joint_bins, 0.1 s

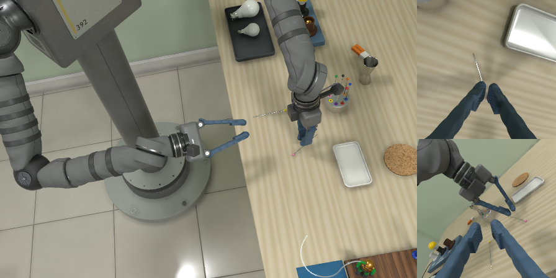R joints 30 31 -47 104 -114 28 0, 580 38 146, 49 86 -16, 65 -49 -58, 16. L joints 93 16 -121 54 130 -73 -70, 701 164 53, 9 -4 -99, 83 -55 10, 4. Camera 1006 -392 1129, -41 31 -86, 74 66 -12

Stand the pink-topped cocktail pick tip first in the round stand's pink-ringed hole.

126 125 129 127 131 127 131 33 125 125 129 121 131 121 151 14
